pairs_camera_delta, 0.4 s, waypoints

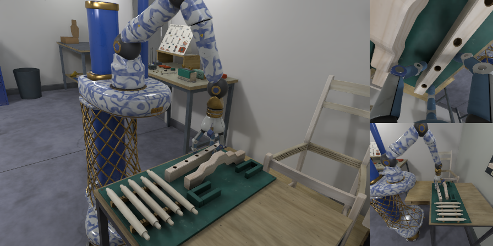R 98 108 931, -7 92 39, -73 -31 60, 73, tips 0 -19 147, 50 28 146, -50 29 146. Base. Camera 493, 7 -92 -39

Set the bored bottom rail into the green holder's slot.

position x=-1 y=+2 z=+0 rotation rx=-0.1 ry=+0.1 rz=-0.1 grip=-12 thumb thumb_x=+0 thumb_y=+9 thumb_z=+0 index index_x=-9 index_y=-5 index_z=+0 middle middle_x=+9 middle_y=-5 middle_z=+0 | base forward=+0 left=+0 turn_left=+0.0
